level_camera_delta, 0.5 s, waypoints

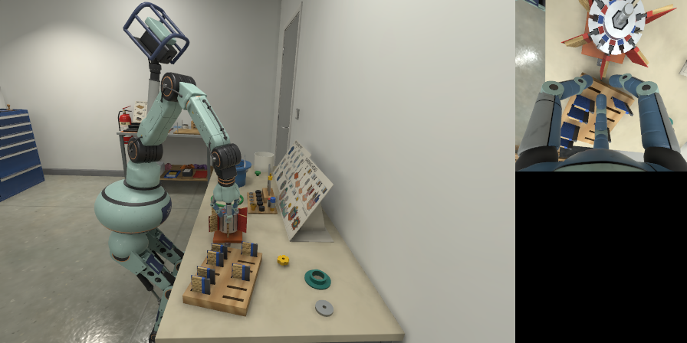R -94 463 825, -1 98 22, 97 6 -21, 29, tips 0 -23 147, 19 11 147, -19 12 147. Base. Camera 612, 2 33 95, 100 -5 0

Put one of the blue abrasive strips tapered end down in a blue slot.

R481521444489605504501t500500500i500501500m500500500 B500500500
